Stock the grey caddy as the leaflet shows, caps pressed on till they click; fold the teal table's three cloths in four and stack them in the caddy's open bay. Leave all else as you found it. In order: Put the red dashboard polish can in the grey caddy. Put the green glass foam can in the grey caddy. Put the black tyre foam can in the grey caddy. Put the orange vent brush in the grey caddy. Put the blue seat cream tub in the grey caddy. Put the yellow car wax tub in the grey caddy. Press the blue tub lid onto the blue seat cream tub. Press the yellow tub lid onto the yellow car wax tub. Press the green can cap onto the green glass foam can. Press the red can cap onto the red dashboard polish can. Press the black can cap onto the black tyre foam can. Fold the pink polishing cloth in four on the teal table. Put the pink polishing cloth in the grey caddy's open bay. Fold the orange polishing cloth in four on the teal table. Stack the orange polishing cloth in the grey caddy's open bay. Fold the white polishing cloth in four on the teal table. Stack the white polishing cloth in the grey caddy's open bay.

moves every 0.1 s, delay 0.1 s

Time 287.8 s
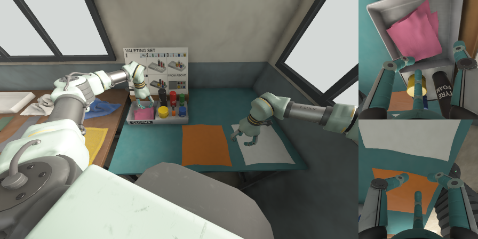C551 R580641332500600500465500406046t500469647i527515647m473515646e619555279 L445642396500600500466500594069t500585646i515492647m479488646e410569336 E522550

hold
R499500500500501500500t500509500i493496500m507496500 L502497491500503500500t500488500i498501499m507504500
R498500501500503500500t500513500i490494500m510495500 L504496482501506500500t500485500m508505500
R496502503500506500500t500513500i489494500m510495500 L506494470501510500500t500483500i499501500m504502500
R495502504500507500500t500506500i493497500m509495500 L507493461500514500500t500482500m504502500
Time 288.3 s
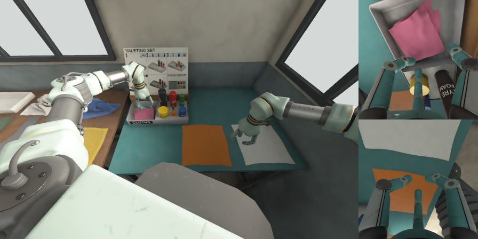C551 R580641332500600500464500407030t500478647i520511647m480512646e619555279 L446641393500600500470500595054t500572646i513492646m484491647e409569335 E522550

R494503504500508500500t500505500i495498500m504497500 L508492456500516500500t500479500
R494503505500508500500t500501500i498499500m502499500 L508492454499517500500t500482500
R495504505500509500500t500505498i495497498m504498498 L509492455500517500500t500487500
R495504506501509500500t500501500i498499500m502499500 L510492456500517500500t500488500
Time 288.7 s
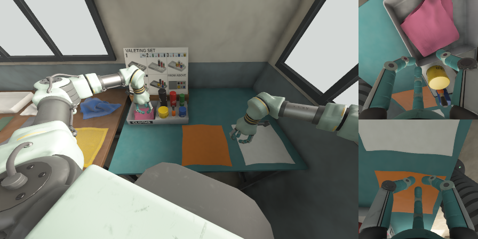C551 R578642334500600500457500410018t500484647i515509647m485509647e617557281 L448640382500600500485500599039t500551647i513493647m486492647e401567330 E522550

R495503505501509500500t500504498i496498498m503498498 L513494459500517500500t500488500
R494503506501509500500t500499501i501500501m500500501 L516495461499517500500t500488500
R494503505500508500500 L519497465499517500500t500488500
R493504506500508500500t500498501 L522498468499517500500t500488500
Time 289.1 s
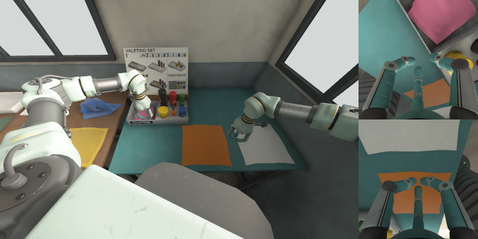C551 R576644337500600500447500415012t500486646i512507646m488507646e615559283 L453638367500600500506500600027t500534647i513493647m487492647e396566327 E522550

R494503505500508500500 L526499472500517500500t500487500
R494503506500509500500 L529501474500518500500t500487500
R495503505500509500500 L533502478500518500500t500498499i495502498m504503498
R495503505500509500500 L535503480500517500500t500494496i488506494m511507494
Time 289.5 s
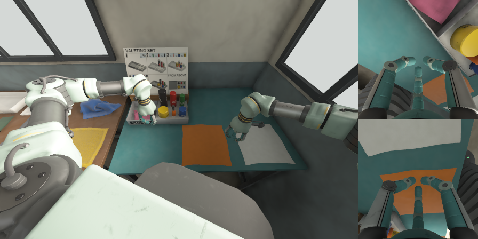C551 R574645339500600500439500421014t500485647i513507647m487508647e613560285 L461638358500600500525500597016t500518647i513493647m487492647e398566328 E522550

R495503504500509500500 L538504482500517500500t500497499i498501499m502501499
R495503504500508500500 L538506483500517500500t500493499i496502498m504502498
R496503503501508500500 L539507485500517500500t500491498i493504496m507504496
R496503503501508500500 L539508486500517500500t500492497i492505495m508505495
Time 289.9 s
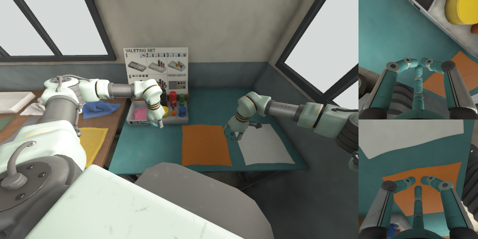C551 R572646341500600499432500427014t500485647i513507647m487508647e611562287 L473640353499600500544500590004t500513645i507496644m493496644e405568333 E522550

R495504504501509500500 L539510488500517500500t500504502i507496503m494496503
R495505505500509500500 L540512489500517500500
R494508506500509500500 L540514492500517499500
R493510507500508500500 L541515493500517499500
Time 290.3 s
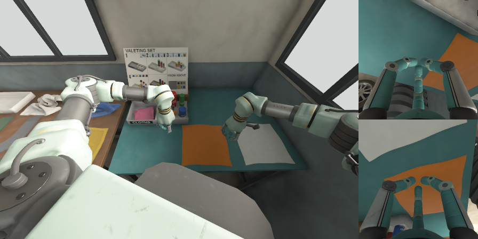C551 R571648343500600500425500434014t500485647i513507647m487508647e609564288 L485644349499600500560500580010t500514646i511494646m489494646e416571338 E522550

R492512507500508500500 L541516495500517499500
R492513507500508500500 L541518496500518500500
R493514507500509500500 L541519497500518500500
R494514506500509500500 L541520497500517500500
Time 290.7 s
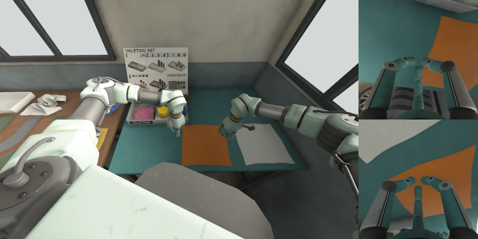C551 R568652345500600500419500441014t500485647i513507647m487508647e605567290 L499650348500600500575500567014t500515646i513493646m488493646e428575342 E522550

R495512505501508500500 L538518497500515500500
R495510504501507500500 L533515497500513500500
R496507502501505500500 L525511497501510500500
R498504502 L518508498501508499500
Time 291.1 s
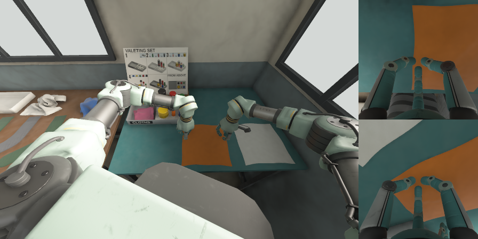C551 R566657347500600500415500448014t500485647i513507647m487508647e601571291 L509656348499600499584501554014t500515646i513493646m488493646e442578344 E522550

R498502500500502500500 L511504499
L505501499
R499499499
L500499499500500500500
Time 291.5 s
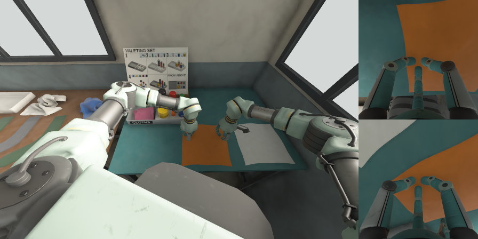C551 R566658348500600500413500451014t500485647i513507647m487508647e600572292 L514658348500600500588500548014t500515646i513493646m488493646e446580344 E522550

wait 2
Lt500495500i495502500m494496499
Lm490494502
Li496502500m487493504
Lm486492504
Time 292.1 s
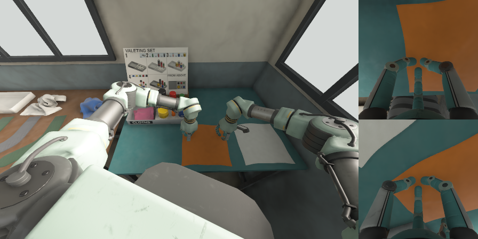C551 R566658348500600500413500451014t500485647i513507647m487508647e600572292 L514658348500600500588500548013t500512646i510494647m483490646e446580344 E522550

Lm488493502
Lm489494500
Lm490494500
Lm489494499
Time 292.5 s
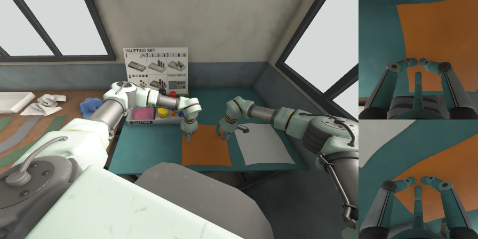C551 R566658348500600500413500451014t500485647i513507647m487508647e600572292 L514658348500600500588500548022t500510646i509495647m468482650e446580344 E522550

Lm489493499
Lm489494498
Lm489494498
Lm490494498
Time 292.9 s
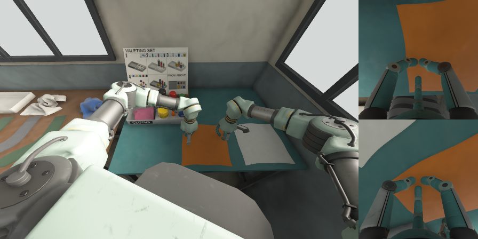C551 R566658348500600500413500451014t500485647i513507647m487508647e600572292 L514658348500600500588500548031t500510646i509495647m457475649e446580344 E522550

hold
hold
Rt500505500i506504499m504497500
Ri509506502
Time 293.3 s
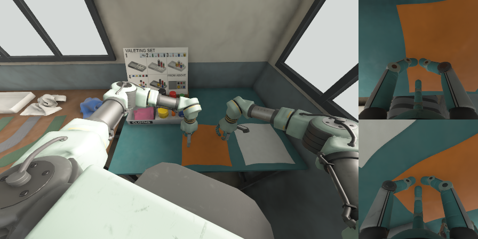C551 R566658348500600500413500451014t500485647i513507647m487508647e600572292 L514658348500600500588500548039t500510646i509495647m446469647e446580344 E522550

Ri512507503m504498500
Ri513507503
Ri512507502
Ri511506501
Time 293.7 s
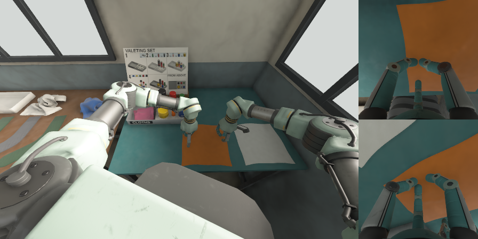C551 R566658348500600500413500451017t500490647i525514649m491505647e600572292 L514658348500600500588500548039t500510646i509495647m446469647e446580344 E522550

Ri511506500
Ri510506499
Ri510506499
Ri510506499
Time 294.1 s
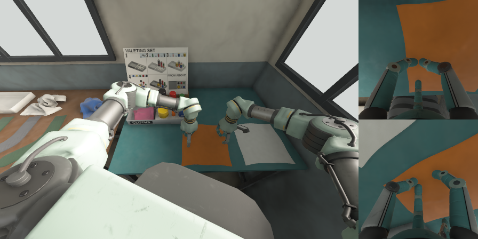C551 R566658348500600500413500451027t500490647i538522650m491505647e600572292 L514658348500600500588500548039t500510646i509495647m446469647e446580344 E522550

Ri510506498
Ri510506498
Ri508505498
hold
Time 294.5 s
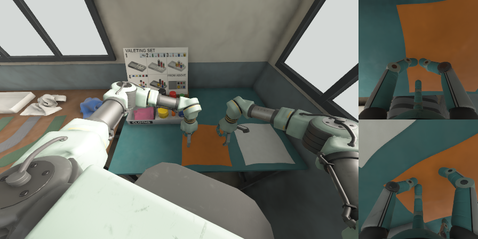C551 R566658348500600500413500451036t500490647i550529648m491505647e600572292 L514658348500600500588500548039t500510646i509495647m446469647e446580344 E522550

R500500498 L500499499
R500502498 L500501499
R500505498 L500504499
R500507498501500500500 L500508499
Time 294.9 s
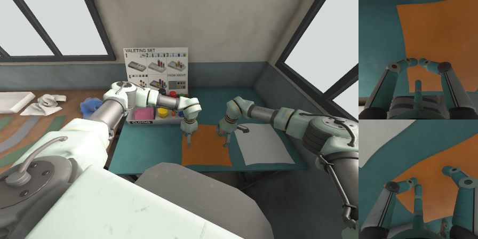C551 R566658348500600500413500451039t500490647i554532647m491505647e600573292 L514658348500600500588500548039t500510646i509495647m446469647e446580344 E522550

R500509499 L500510499
R500510499 L500510499501500500500
R500509499 L500509499
R500508498 L500508499
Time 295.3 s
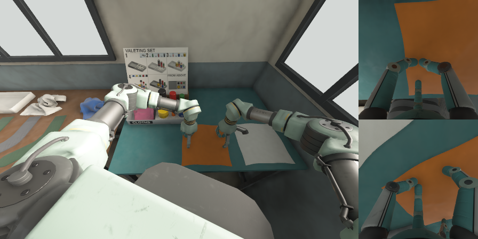C551 R566661348500600500413501451040t500490647i555532647m491505647e600575292 L514661348500600500588500548039t500510646i509495647m446469647e447582343 E522550

R500507498 L499507499
R500505498 L499505499
L500503499
R500501498 L500501499
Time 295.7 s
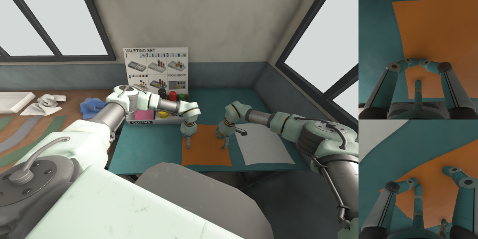C551 R566664348500600501413500451039t500490647i555532647m492505647e599577292 L514664348500600501588500548039t500510646i508495646m445469647e447584343 E522550

hold
hold
Lm514508500
hold
Lm514508500
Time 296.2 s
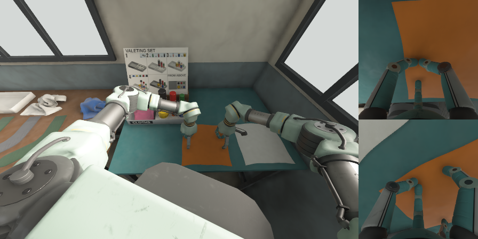C551 R566664348500600501413501451039t500490647i555532647m492505647e599577292 L514664348500600500588500548039t500510646i508495646m445468647e447584343 E522550

hold
hold
hold
hold
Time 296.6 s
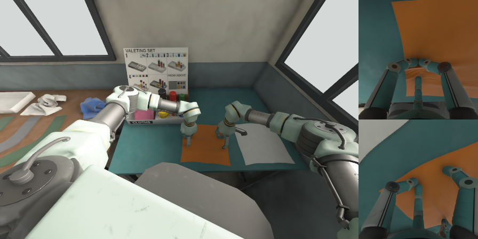C551 R566664348500600501413501451039t500490647i555532647m492505647e599577292 L514664348500600500588500548029t500510646i508495646m459476646e447584343 E522550

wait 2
Ri485491501
hold
Ri485491500
R500501499501500500500i488493499
hold
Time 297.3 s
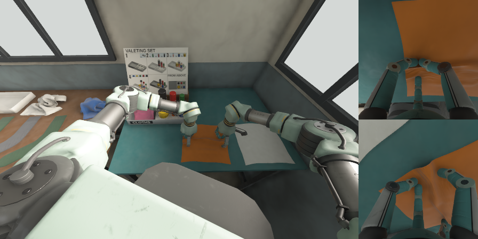C551 R566664348500600500413500451031t500490647i544526647m492505647e599577292 L514664348500600500588500548029t500510646i508495646m459476646e447584343 E522550

R500501499i495497500
hold
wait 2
Lm509505501
hold
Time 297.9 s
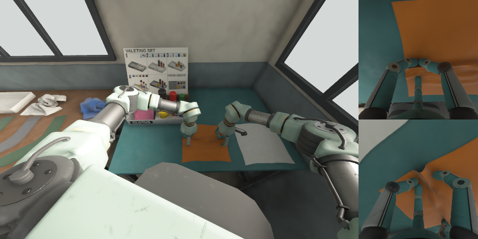C551 R566664348500600501413501451025t500490647i537521646m492505647e599577292 L514664348500600500588500548028t500510646i508495646m459476646e447584343 E522550

Lm509505501
Lm509505500
Lm509505500
Lm509505500
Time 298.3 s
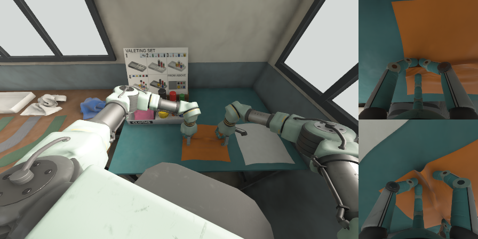C551 R566664348500600501413500451025t500490647i537521646m492505647e599577292 L514664348500600500588500548022t500510646i508495646m468481647e447584343 E522550

Lm508505500
hold
hold
hold
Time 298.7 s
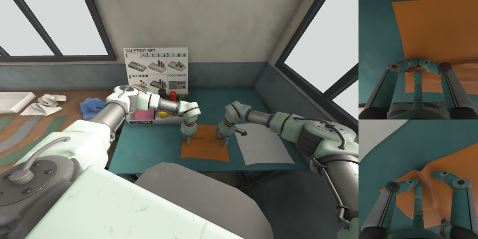C551 R566664348500600501413500451025t500490647i537521646m492505647e599577292 L514664348500600500588500548015t500510646i508495646m477487646e447584343 E522550

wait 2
Ri492495501
hold
Ri492495501
Ri492495500
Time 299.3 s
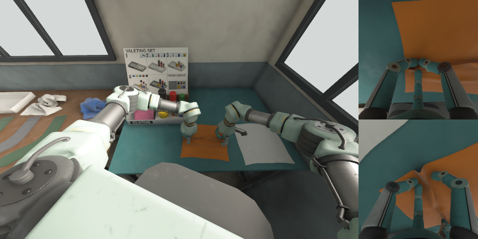C551 R566664348500600501413500451023t500490647i534520647m492505647e599577292 L514664348500600500588500548013t500510646i508495646m479488646e447584343 E522550

Ri491495500
Ri492495500
hold
hold
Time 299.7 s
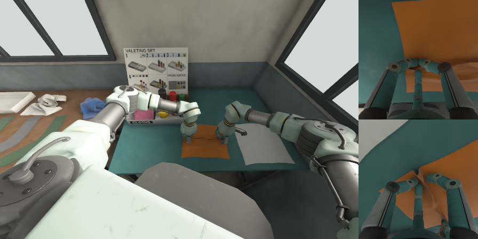C551 R566664348500600501413500451015t500490647i523513647m492505647e599577292 L514664348500600500588500548013t500510646i508495646m479488646e447584343 E522550

hold
Lm506504501
Lm509505499
Lm509505498
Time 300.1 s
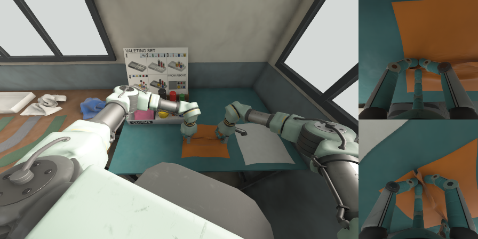C551 R566664348500600501413501451012t500490647i520512646m492505647e599577292 L514664348500600500588500548011t500510646i508495646m482490647e447584343 E522550

Lm510506496
Lm510506496
Lm510505497
Lm510505496
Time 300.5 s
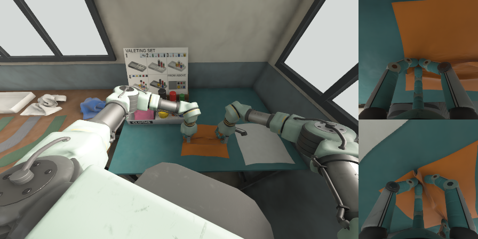C551 R566664348500600501413501451012t500490647i520512646m492505647e599577292 L514664348500600501588500548005t500510646i508496646m490495645e447584343 E522550

Lm511506495
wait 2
Ri493496500
Ri491495498
Ri490494497
Ri490494496
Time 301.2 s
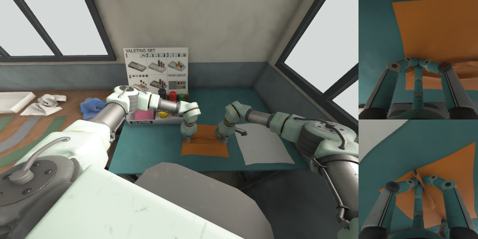C551 R566664348500600501413501451008t500490647i515509646m492505647e599577292 L514664348500600501588500548005t500510646i510497646m491496645e447584343 E522550

Ri490494496
Ri491494496
Ri490494495
hold
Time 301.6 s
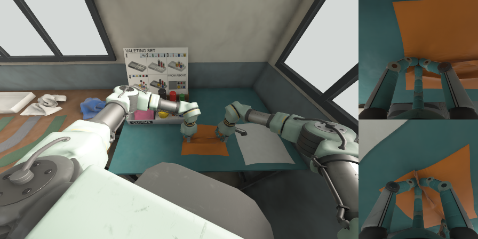C551 R566664348500600501413501451004t500490646i509505645m492504647e599577292 L514664348500600501588500548005t500511646i510497646m491496645e447584343 E522550

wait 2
R501498499 L499498499
R500495499 L500495499
R500490499 L500490499
R500486498 L500486499t500499500
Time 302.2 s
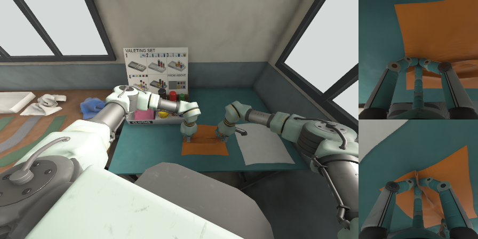C551 R566664348500600501413501451004t500489647i507504644m490504647e599577292 L514664348500600501588500548005t500511647i510497647m492496645e447583343 E522550

R500483498 L500483498
R500482498 L500483498
R499483498 L500484498
R499485499 L500485499
